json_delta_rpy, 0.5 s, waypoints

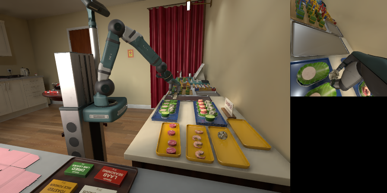R 486 234 73, 0 -1 -100, 89 46 0, 17, tips 15 23 124, 15 67 126, 7 44 69. Base. Camera 424 -799 314, -15 96 -23, 99 14 -4

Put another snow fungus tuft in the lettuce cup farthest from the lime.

{"arm": {"position": {"x": -9.4, "y": 37.5, "z": -33.6}, "rotation": {"roll": 0.1, "pitch": 0.1, "yaw": 4.0}, "grip": 0.03, "thumb": {"thumb_x": 0.3, "thumb_y": 5.9, "thumb_z": -1.0}, "index": {"index_x": 0.5, "index_y": -5.5, "index_z": -1.1}, "middle": {"middle_x": -0.1, "middle_y": 0.0, "middle_z": 0.5}}, "base": {"forward": -0.1, "left": 0.0, "turn_left": 0.0}}
